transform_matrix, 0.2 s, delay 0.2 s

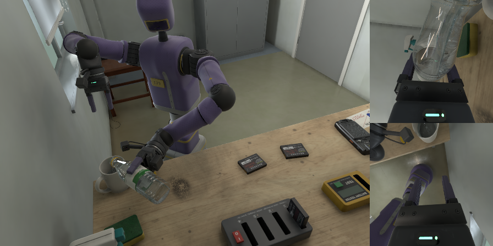R 397 -26 225, 25 19 -95, 61 -79 0, 43. L 533 184 127, 100 9 2, 2 4 -100, 58. Camera 828 558 648, -66 -43 -61, -48 87 -10
right matrix: 0.753 0.608 0.251 0.397 0.577 -0.794 0.192 -0.026 0.316 0.000 -0.949 0.225; gripper: 0.043
left matrix: 0.090 0.019 0.996 0.533 -0.995 0.038 0.089 0.184 -0.036 -0.999 0.022 0.127; gripper: 0.058

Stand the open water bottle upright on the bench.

left matrix: 0.091 -0.014 0.996 0.532 -0.991 -0.104 0.089 0.186 0.102 -0.994 -0.023 0.114; gripper: 0.048
